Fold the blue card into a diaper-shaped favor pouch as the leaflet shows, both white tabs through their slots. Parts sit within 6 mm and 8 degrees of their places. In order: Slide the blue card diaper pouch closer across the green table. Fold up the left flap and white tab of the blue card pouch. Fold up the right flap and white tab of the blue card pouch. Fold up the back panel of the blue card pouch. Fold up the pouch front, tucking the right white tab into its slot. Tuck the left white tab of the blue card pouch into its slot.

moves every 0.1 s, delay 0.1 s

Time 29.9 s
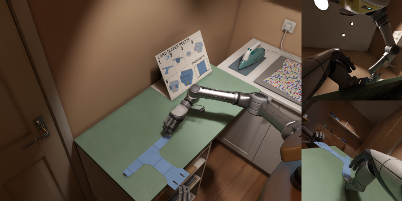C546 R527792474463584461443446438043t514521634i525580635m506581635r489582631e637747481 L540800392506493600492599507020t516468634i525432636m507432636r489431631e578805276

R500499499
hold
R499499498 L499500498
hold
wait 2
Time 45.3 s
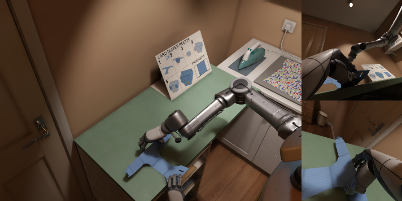C546 R501787441497600502401497488067t512510634i525593635m506593635r489593632e607720479 L531791403510524597530592474000t517457634i526444636m507444635r488445631e560801266

R504489505509490487500t500499500i500502500m500501500r500501500 L493487505487500485500t495482492e415466491
R505489508509488487500t499496500i500505500m500504500r500504500 L493488506486500485500t495482492e414461501
R506489510508486488500t500498500i500502500m500502500r500501500 L493488507487499486500t495481493e417456510
R507490511507484491500t499495500i500504500m500505500r500504500 L492490507487500486500t495481493e422451518
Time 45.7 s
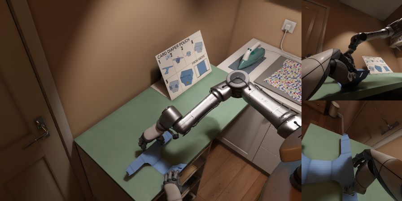C546 R503784442512598513403514478073t511507634i525597635m506595635r489596632e599707476 L529787405516536592547579460000t517457634i526444636m507444635r488445631e527788262

R508492512506482495500t499494500i500506500m500505500r500506500 L491490507487500486500t495481493e429448524
R509494512504482497500i500506500 L491491508487500486500t494481492e435445529
R509495512501482499500 L493492509487500487500t494481492r501504498e434433538
R509495510499484500500m500501500 L493493508488501488500t494481492e438422544
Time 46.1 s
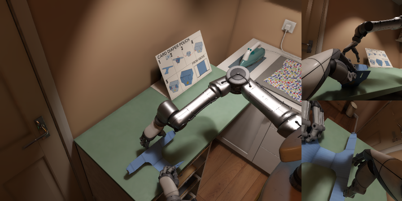C546 R506780448517595527415528456088t510500634i525606635m506602635r489603632e598700474 L525783408526549583563556447000t517457634i526444635m507444635r488444631e498768271

R509496509498487501500i500499500 L493495507489500490500t494482492m500503498e447417549
R508497507497489501500i500498500 L493495506490500491500t494482492e459416553
R509498506496490501500i501497500 L493496506490500491500t494482493e469415556
R509499506494490502500 L493497506490501490500t494482493i496511495e480414559
